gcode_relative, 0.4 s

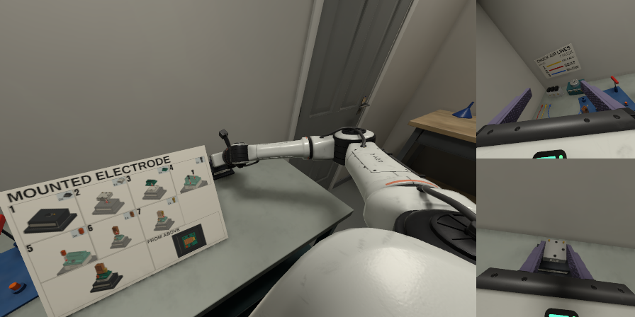R 655 -401 957, 79 -20 -57, -25 -97 0, 54. L 398 491 1342, 94 21 -27, 11 -93 -34, 128. Base. Head -42 34. Camera 137 -60 1374, 62 -55 -56, -67 -74 0

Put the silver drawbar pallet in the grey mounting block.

T1 G91 G1 X0.0 Y0.1 Z-8.6 A0.0 B0.2 C0.0 S43.7
